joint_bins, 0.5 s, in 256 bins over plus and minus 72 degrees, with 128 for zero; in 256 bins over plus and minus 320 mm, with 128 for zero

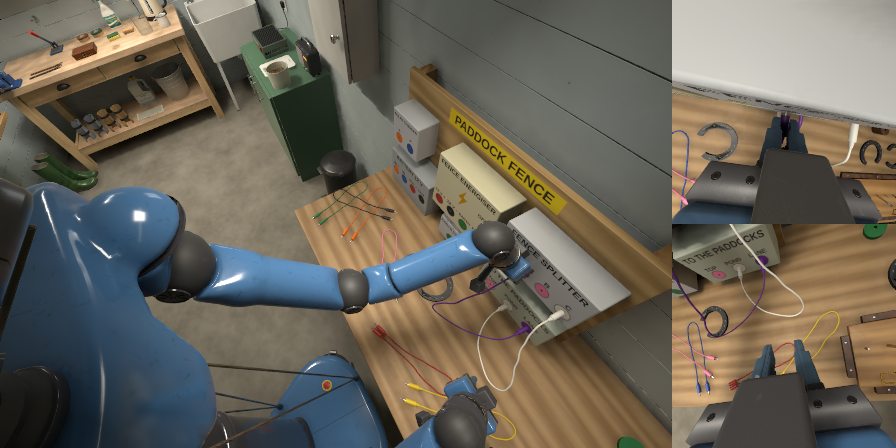R joints -9 -3 131 3 -98 12, 475 -142 224, 48 13 -87, 0 -99 -14, 29. L joints -16 39 77 2 -88 18, 714 25 266, 45 -16 -88, -1 -98 17, 11. Torso joints 803. Base. Camera 277 -117 1024, 12 55 -83, 89 -42 -15

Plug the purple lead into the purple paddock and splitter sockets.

128 129 127 128 128 128 80 129 133 118 128 134 127 0 128 128 128 128
